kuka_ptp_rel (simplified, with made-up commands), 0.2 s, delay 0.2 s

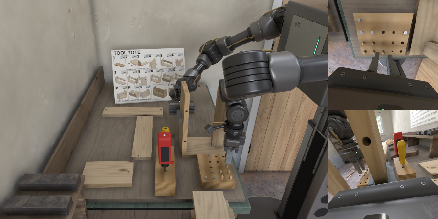R joints 54 32 -92 78 2 43 -125, 530 -22 175, 0 100 0, 100 0 -1, 18. L joints 91 13 -125 120 -58 -15 -4, 379 134 101, 0 0 -100, -27 -96 0, 23. Torso joints 834. Base. Camera 663 853 741, -5 -86 -51, -100 6 1

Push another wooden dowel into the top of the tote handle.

R: PTP_REL {A1 -0.01, A2 0.04, A3 -0.01, A4 0.08, A5 0.01, A6 -0.03, A7 -0.02}
R: GRIP(0.2)
L: PTP_REL {A1 -1.91, A2 -0.25, A3 -0.58, A4 -1.30, A5 0.59, A6 -1.93, A7 -0.45}
